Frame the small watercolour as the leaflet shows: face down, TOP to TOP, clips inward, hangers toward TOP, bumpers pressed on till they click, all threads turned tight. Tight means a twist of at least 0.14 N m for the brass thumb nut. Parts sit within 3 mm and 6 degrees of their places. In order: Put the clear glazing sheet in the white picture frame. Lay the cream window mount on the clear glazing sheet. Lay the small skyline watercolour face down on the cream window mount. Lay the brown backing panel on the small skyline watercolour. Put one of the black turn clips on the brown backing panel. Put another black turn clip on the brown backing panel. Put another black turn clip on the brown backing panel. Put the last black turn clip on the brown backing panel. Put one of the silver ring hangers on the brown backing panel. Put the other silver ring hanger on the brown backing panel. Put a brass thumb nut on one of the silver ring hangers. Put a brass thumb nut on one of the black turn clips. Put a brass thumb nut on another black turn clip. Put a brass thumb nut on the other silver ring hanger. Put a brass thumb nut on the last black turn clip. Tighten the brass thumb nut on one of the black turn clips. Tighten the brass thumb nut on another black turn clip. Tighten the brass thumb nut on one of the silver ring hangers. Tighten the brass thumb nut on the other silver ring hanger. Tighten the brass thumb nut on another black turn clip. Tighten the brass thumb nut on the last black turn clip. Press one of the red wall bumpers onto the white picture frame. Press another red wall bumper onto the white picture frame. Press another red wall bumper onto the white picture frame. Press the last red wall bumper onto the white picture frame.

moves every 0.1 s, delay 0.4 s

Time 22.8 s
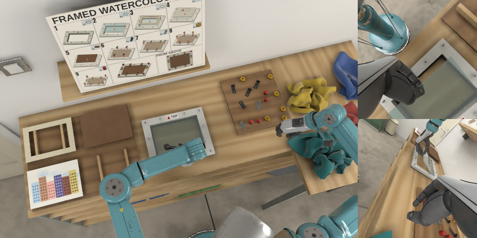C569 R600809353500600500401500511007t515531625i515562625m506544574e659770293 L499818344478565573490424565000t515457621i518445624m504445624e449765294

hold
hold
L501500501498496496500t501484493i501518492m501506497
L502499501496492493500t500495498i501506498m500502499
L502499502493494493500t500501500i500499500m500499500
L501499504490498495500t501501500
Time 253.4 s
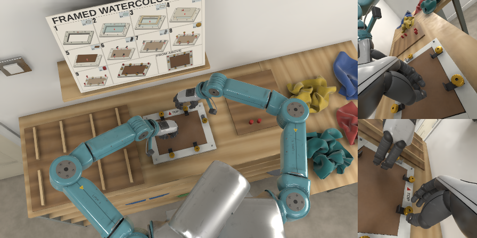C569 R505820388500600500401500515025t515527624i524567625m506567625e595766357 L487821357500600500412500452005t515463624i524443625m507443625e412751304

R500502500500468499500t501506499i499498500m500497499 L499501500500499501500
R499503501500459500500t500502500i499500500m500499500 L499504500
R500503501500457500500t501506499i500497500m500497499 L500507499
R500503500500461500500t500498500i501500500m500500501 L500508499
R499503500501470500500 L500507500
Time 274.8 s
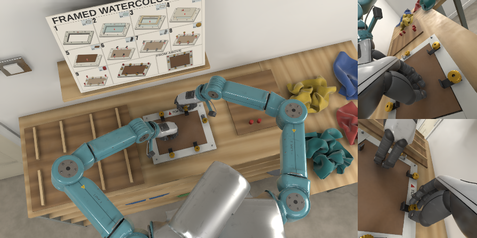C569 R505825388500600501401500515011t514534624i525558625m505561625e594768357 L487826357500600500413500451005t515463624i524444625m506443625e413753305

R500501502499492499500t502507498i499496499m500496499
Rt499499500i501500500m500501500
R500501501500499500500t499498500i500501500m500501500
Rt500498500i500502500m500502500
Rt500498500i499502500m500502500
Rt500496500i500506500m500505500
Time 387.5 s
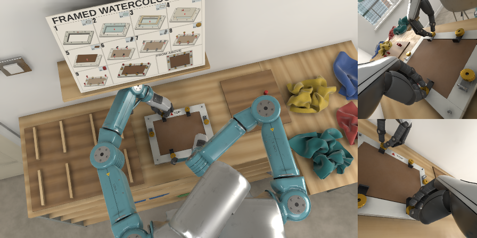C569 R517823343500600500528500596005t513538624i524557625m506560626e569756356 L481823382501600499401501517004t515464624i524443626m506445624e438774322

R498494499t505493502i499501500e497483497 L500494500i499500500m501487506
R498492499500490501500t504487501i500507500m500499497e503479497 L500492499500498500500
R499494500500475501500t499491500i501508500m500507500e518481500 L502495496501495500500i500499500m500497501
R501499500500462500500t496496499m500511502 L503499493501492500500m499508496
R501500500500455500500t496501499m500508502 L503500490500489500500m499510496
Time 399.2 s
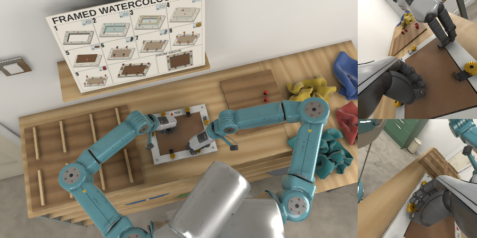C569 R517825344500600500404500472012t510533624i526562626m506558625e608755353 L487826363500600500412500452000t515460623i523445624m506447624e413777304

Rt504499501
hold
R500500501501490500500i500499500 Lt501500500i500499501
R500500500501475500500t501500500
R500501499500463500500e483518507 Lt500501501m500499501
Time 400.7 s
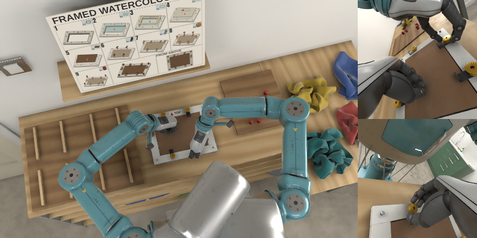C569 R517825343500600500451500413022t515528624i524565625m506566625e595764357 L487826364500600500412500452000t515459623i523446624m506445625e413777304

R501501500i500495500
R501501500500501500500t500504500i500494500m500496500
Rt501501500i499498500m501500500 Lt500504501
R500501501500501500500t502510497i499495498m500496498
R500501501500501500500t503520493i498491496m500492496
R500501501500508500500t503524490i498488495m499489495
R500500501500517500500t502523491i498489496 Lm500498501
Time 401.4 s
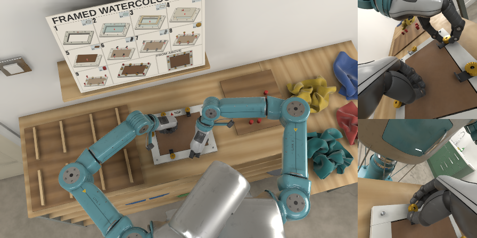C569 R517825343499600500450500413016t514531625i524561626m506563625e595764357 L487826364500600500412500452000t515459623i523446625m506445625e413777304

R500500501500522500500i498489496
R499500501500523500500m500489496e516491496
R499500501500523500500t505521492
R499500501500523501500
R499500501500523501500e511487496
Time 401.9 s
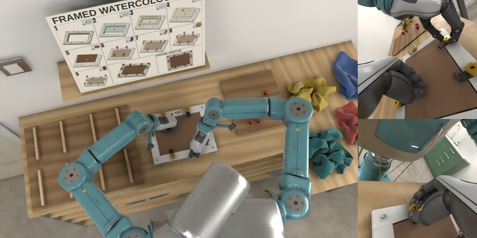C569 R518825343500600501440500420012t514534623i524560625m506562624e598763356 L487826364500600500412500452000t515459623i523446625m506445625e413777304

R499500502500524500500t509521492m499488495
R498500502500524500500
R498500503500524500500
R499499503500517500500t512522492
R499499503500508501500
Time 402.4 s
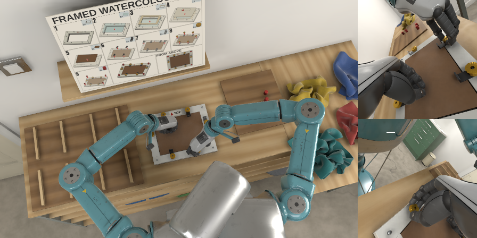C569 R518825343500600501413500451010t510535623i525558625m506563625e606758354 L487826364500600500412500452000t515460623i523446625m506445625e413777304

Rt513522492
hold
Rt514522492
hold
Rt515522491m500487494
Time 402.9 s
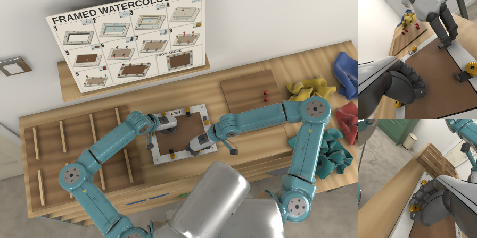C569 R518825342500600500402500481010t509535623i525557624m505563625e608752353 L487826364500600500412501452000t515460623i523446625m506445625e413777304

hold
hold
hold
Rt515522491i496490496
hold
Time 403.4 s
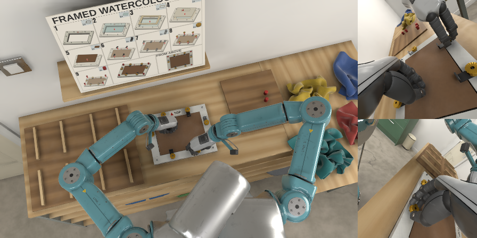C569 R518825342499600500402499481010t510535623i525557624m505563625e608752353 L487826364500600500412500452000t515460623i523446625m506445625e413777304

hold
R499500502501490499500t515526488i497488495m500486493
R500500502501480499500t508521492i498491497m500488495
R500500503500484500500t493499501i500499500m500497499
R501500502500493500500t490486505i501503501m500503501
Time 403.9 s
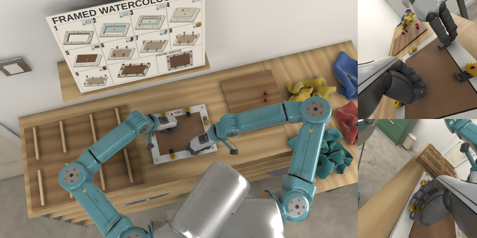C569 R518825342499600500402499481011t511534623i524558625m506563625e608752353 L487826364500600500412500452000t515460623i523446625m506445625e413777304

Rt491486504i501504501m500505501
Rt492487503i501505501m500504501
Rt491488502i501504500m500504500
Rt490486503i500505500m500504500
R500501503t488489501i500503500m500501500
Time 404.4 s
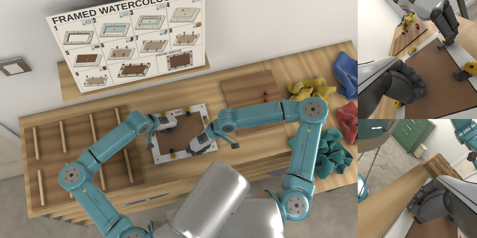C569 R518825342500600500407500463000t526543621i523556624m506561624e607755354 L487826364501600501412501452000t515459623i523446625m506445625e413777304

Rt489494500
Rt495498499i500502500
Rt502501500
Rt505501500i500502500
R500500500t505501501i500502500m500501500
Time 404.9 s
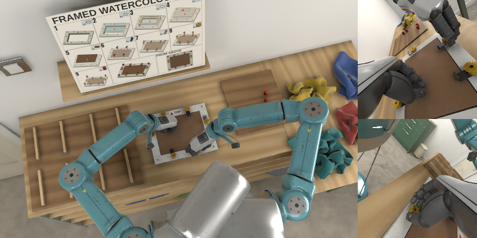C569 R518825343500600500407500463022t515528624i524563625m506567625e607755354 L487826364501600501412501452000t515460623i523445625m506445625e413777304

R500497500e500495499
R500493501e499494499 L499506498
R499489501e500494499 L499494498
R499488502500501500500e502495499 L499483500
R497491509500506500500e501494499 L497482508500497500500t500504501i501497500m500497500
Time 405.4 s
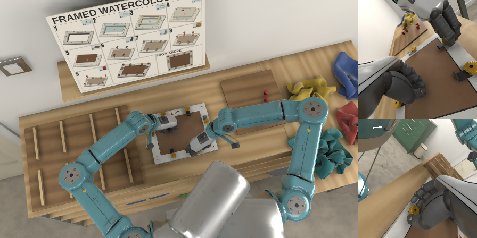C569 R518825343500600500407500462025t514526624i524566625m506566625e607755354 L487826364501600501412501452000t515460623i523445625m506445625e413777304

R495496517500512500500e499493499 L495491515500494500500t500506500i501494500m500494500
R492499528499518500500e494493500 L493497524500490500500t500508500i500492500m500492500
R490500534499522500500e493489500 L492498529500488500500t500507500
R490503533500522500500e491490501 L492499530500488500500
R491505528501519500500 L492498527500490500500
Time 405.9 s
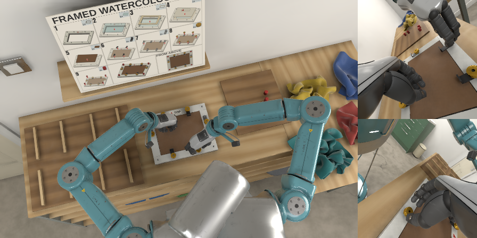C569 R517820344500600501406500465025t515527624i524567625m506567625e607752353 L486821365500600500413500451005t515463624i523443625m506443625e413775305

R495510517501512500500 L494502519500493500500
R498512507 L496504512501495500500
R500513501500501500500 L499508505
R500512500 L500509501
R500511500 L500510500
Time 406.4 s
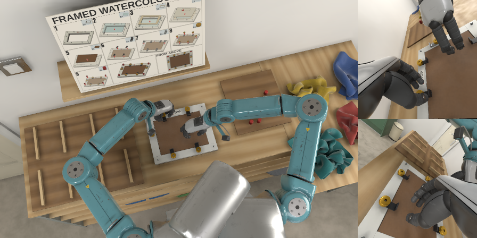C569 R513821360500600500400500500025t515527624i524567625m506567625e603748353 L483820378501600499424500435021t515471624i524435625m506435625e418773309

R500509500 L500508500
R501510500 L500506500
hold
Rt500501500
Rt500503500i499500500m500499500
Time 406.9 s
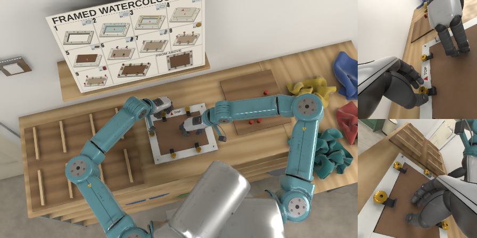C569 R512826361500600500400500505026t515526624i524567625m506567625e602750354 L482823381501600500427500432021t515472624i524435625m506435626e419775310

Rt501507499i499498500m500498500
Rt501510498i499497499m500496499
hold
Rt501509498 L499500502
Rt500506499i500499500
R500509499t500497501i501503501m501504501
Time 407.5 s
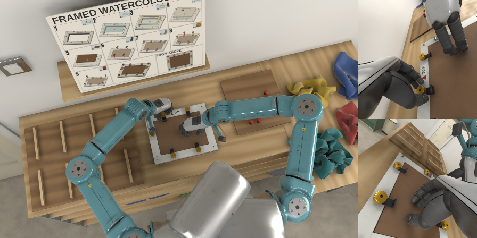C569 R512826362501600500400501505025t515526624i524566625m506566625e601750354 L482825381500600500426500432021t515472624i524435625m506435626e419776310

Rt500496502i501504502
Rt500496502
Rt500496502i500504502m500502501 Lt500495500i500505500m500505500
Rt500496501i500505501 L499502501
Lt500495500i500505500m500506500
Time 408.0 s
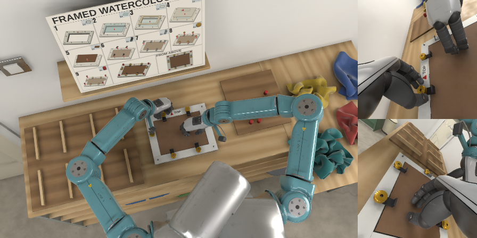C569 R512826362501600500400501505020t515529623i524564624m506565624e601750354 L482825382501600500426500432021t515472624i524435625m506435626e419776310

Rt500495501i501505501 L499502501499501500500t500499500i500501500m500501500
Lt501490497i499504498m500505497
L499501501500501500500t502481493i498509496m500509495
Rt500495501i501504501 L499501501500507500500t502475490i498512495m499512494
L500501501500517500500m499511495
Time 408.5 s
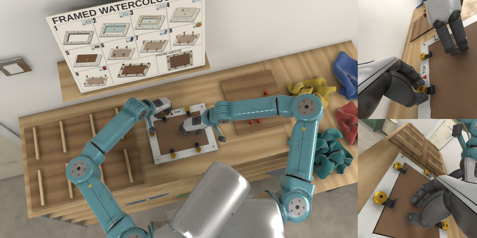C569 R512826361500600500400500505023t515528624i523566625m507567625e601750354 L481825382501600500426500432015t515469625i524439626m506439626e419776310

Rt500494501i501505501 L500500501500525500500
L500500501500528500500
L501500501500528500500
Rm500499500 L501500501500528500500
L501500501500528500500
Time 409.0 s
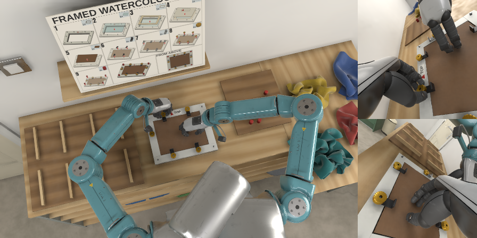C569 R511826362500600500400500505024t515528624i524566626m507567625e601750354 L481825381500600499416500446011t516466624i524440625m506440625e420777311

Rt500494501i500505500 L501500501500528500500
L500500501500528500500
Rm500501500 L500501501501528500500t500478491
Rm500501500 L501500500501521501500
Ri500501501 L501500500500511501500
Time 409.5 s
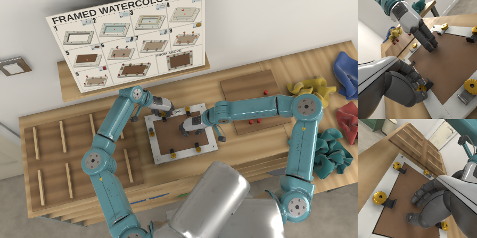C569 R511826362500600500400500505024t515527624i524566626m506566625e601750354 L481825382501600499400501494011t516466624i524440625m506440625e431778317

Ri500500501
Rt500494501
Ri500500501
Lt498478492
hold
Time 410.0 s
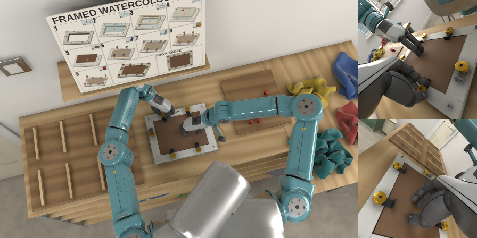C569 R511826362500600500400500505026t515527624i524569625m506567625e601750354 L481825382501600500404501528011t517466624i524440625m505440625e445775324

Ri500500499 L500500500500498501500t499489496i499506498m500505498
L499500500500496501500t501500500i500499500m500501500
Rt500496501 L499500500500496500500t500501500m500499500
Ri500499500 Lt500501500i500498500m500498500
L499501501500489501500t500501500i500498500e483501494
L499501501500473501500t500502500i500498500m500498500
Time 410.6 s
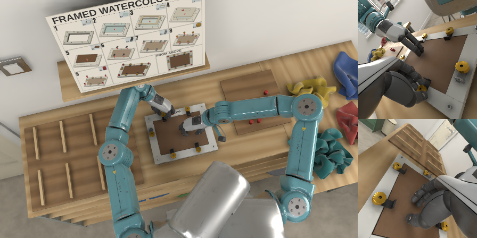C569 R511826362499600500400499505026t515526624i524568626m506567625e602750354 L481825382500600500404500527012t516467624i524440625m505440625e445775324

Ri500499500 L499501500500460500500e452505476
L500501500500453500500i500499500
Ri500499500 L501500500500452500500
L501500501500457499500m500500499
Rt500495502 L501500501501466499500i500501500m500501499e483491489
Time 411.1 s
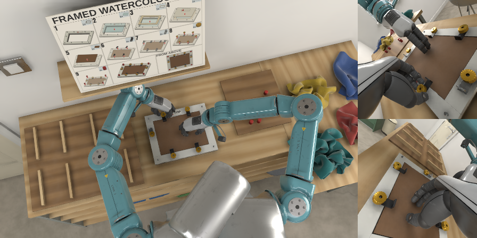C569 R511826362500600500400500505025t515527624i524568625m506567625e601750354 L481825382499600500400499499018t517470624i524436625m505437625e436777320

L501500501501481499500m500500499
Ri500499500 L501500501500493499500m501499500
Lt499501500i500499500m501498501
hold
Ri500501500
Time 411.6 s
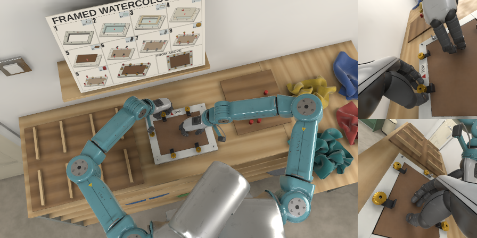C569 R511826361500600500400500505025t515527625i524567625m507567625e601750354 L481825381499600500426499433019t516471624i524436625m505437625e420775310

Rt500494500 Lt499495500i500504500m500504500
Li500504500m500505500
L500501500500501500500i500504500m500505500
Lt500501500i500499500m500505500
Lt501492498i499503499m500504498
L500501501500501500500t502483494i498507497m500507496
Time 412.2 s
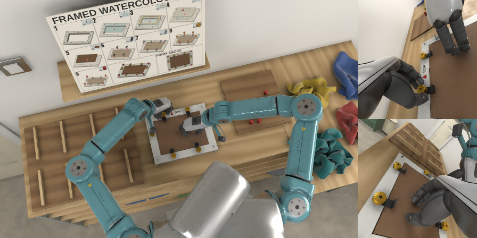C569 R511826361500600500400500505025t515527625i524567625m507567625e601750354 L481825382500600500428500431017t515470624i524437625m506437625e419774310

L500501501500505500500t502480493i498509497m500508495
L500501501500514500500t502483495i499507498m499507497
Rt500495501 L500500501500521500500t502483495i499508498m499508497
L501500501499523500500t501482493i498509497m499509496
L501501501499523500500t500480493i498510497m500510496
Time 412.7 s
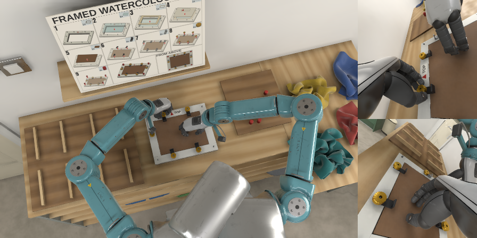C569 R511826361500600500400500505025t515526624i524567625m506567625e601750354 L481825381500600500426500433013t515467624i524439625m506439625e419774310

L501500500500524500500t499478491i498511496m500510495
Rt500496502 L501500500500524500500
Ri500500501 L501501500500524500500
L501500500500524500500t497479492
L501500500499524500500
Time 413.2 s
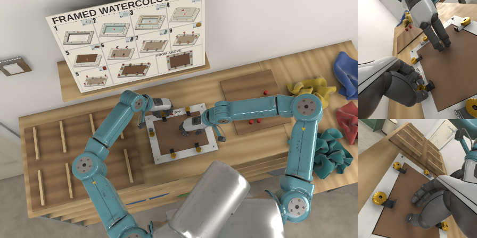C569 R511826361500600500400500505025t515526624i524567625m506567625e601750354 L481825382500600500407500464011t518466624i524439625m505441625e424777313

L501500500499524501500
Rt500496500i500500499 L501500500500524501500
L501500499500520501500t495479491m501508496
hold
hold
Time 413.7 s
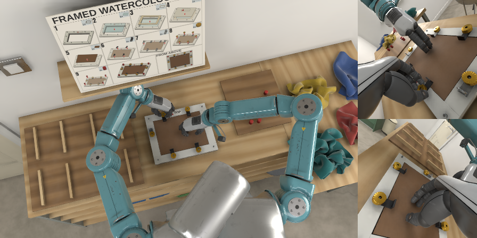C569 R511826361500600500400500505025t515527625i524567626m506567625e601750354 L481825382500600500400500507010t519466624i524439625m505441624e435777320

L501500499500501500500t493478491
hold
hold
L500500499499492501500t493475489i498512496m500509496e487499496
L499500500499485501500t497480493i498510497m500507497
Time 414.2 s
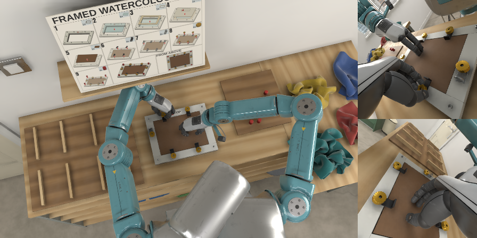C569 R511826362500600500400500505025t515527624i524566625m506567625e601750354 L481825382500600500404500528011t519466624i524439625m506442624e445775324

L499500500500488500500t498493498i499503499m500503499
Lt501501500i500499500m500500499
Lt501501500i500499500m500499500
L500501500t501502500i500498500
Lt500502500i500498500m500498500
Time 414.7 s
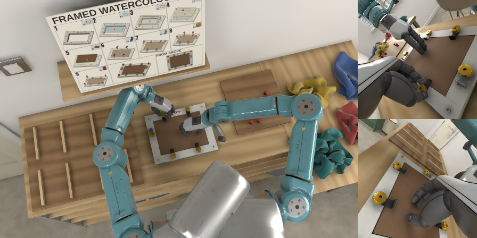C569 R511826362500600500400500505025t515527624i524566625m506567625e601750354 L481825382500600500401500515011t518466624i524439625m506441625e440775322

Li500498500
Rm500500501 Li500499500m500498499
Li500501500
hold
L500500501499497500500
L500500501500484500500m500501500
L500501501500470500500
L499501500500460500500t500501500e460501477
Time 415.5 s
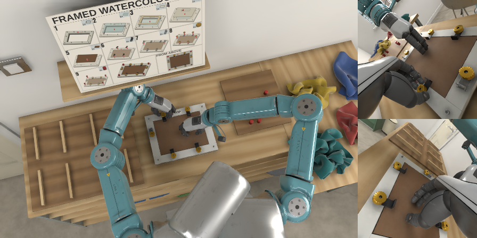C569 R511826362500600500400500505025t515527624i524567625m506566625e601750354 L481825382500600500401500513018t519470624i524436625m505437624e438776321

Rm500501500 L500500500500456500500
L501500500501461499500
L501500500501470499500m500500501
L501500500500484499500
L500500501500494499500
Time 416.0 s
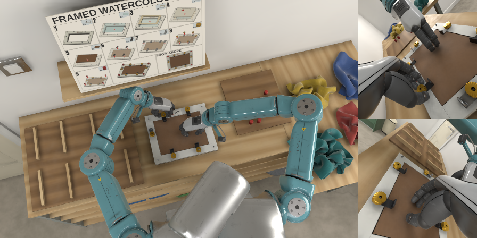C569 R511826362500600501400500505025t515526624i524567625m506566625e601750354 L481825382499600499403499476018t519470624i524436625m505437624e427777316

Lm500500499
Rt499496501
hold
hold
L500501501t496496500i500504500m501503501
